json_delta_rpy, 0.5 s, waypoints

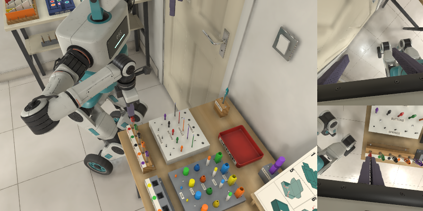R 301 -265 132, 0 0 -100, 66 -75 0, 3. L 316 306 285, 0 0 -100, 0 -100 0, 128. Base. Camera 618 -839 988, -20 59 -78, 95 33 0

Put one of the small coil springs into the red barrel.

{"right": {"position": {"x": -0.2, "y": -0.2, "z": -9.5}, "rotation": {"roll": -0.1, "pitch": 0.1, "yaw": 0.0}, "grip": 0.00}, "left": {"position": {"x": 0.1, "y": 0.2, "z": -0.1}}, "base": {"forward": 0.0, "left": 0.1, "turn_left": 0.0}}
